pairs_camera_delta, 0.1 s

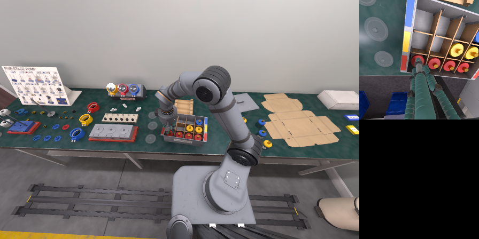R -62 69 770, 0 59 81, 72 -57 41, 25. Base. Head 0 54. Camera 765, 0 -58 -81

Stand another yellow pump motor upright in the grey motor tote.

position x=+30 y=-20 z=-15 rotation rx=-0.1 ry=+0.1 rz=+0.0 grip=+11 | head pan=-0.1 tilt=+0.0
